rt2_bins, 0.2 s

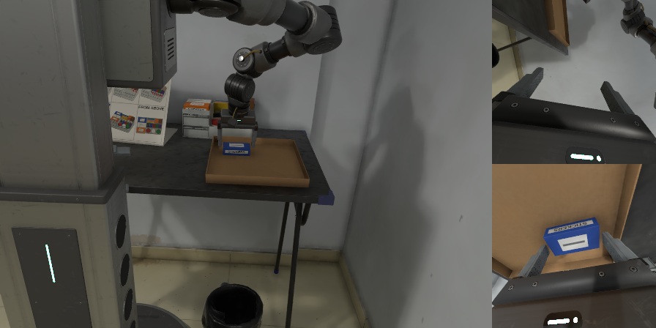R 465 -323 762, 25 0 -97, -2 100 -1, 102. L 81 -57 826, 30 -95 -9, -30 -18 94, 110. Base. Camera -674 -302 1193, 91 -5 -41, -2 -100 6

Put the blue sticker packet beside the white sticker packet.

0 128 128 126 129 127 130 19 128 128 128 128 128 128 0 128 128 128
